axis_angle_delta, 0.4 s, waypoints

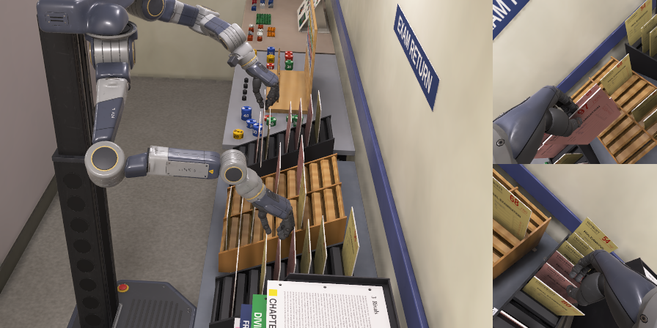R 513 -369 1029, 0 0 -100, 99 11 0, 14, tips 15 32 124, 21 61 125, 4 61 125, -12 62 122, -28 64 109. L 470 117 1154, 0 -2 -100, -98 18 -1, 0, tips 15 -40 124, 21 -54 126, 5 -52 123, -13 -49 121, -28 -51 110. Base. Camera 471 -1627 2014, -3 85 -53, 100 5 3

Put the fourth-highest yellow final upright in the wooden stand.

right position: -2.2 -1.6 -2.9; rotation: -0.05 0.37 -0.93 0.5; thumb: 0.0 0.0 0.0; index: 0.0 0.0 0.0; middle: 0.0 -0.1 0.0; ring: -0.1 0.0 0.0; little: 0.0 0.0 0.0
left position: -8.9 -0.5 -13.4; rotation: -1.00 0.01 0.01 5.1; thumb: 0.0 -0.9 -0.3; index: -0.1 0.6 -0.2; middle: 0.0 0.2 -0.1; ring: 0.0 0.1 -0.1; little: 0.0 0.0 0.0
base: 0.0 0.0 0.0
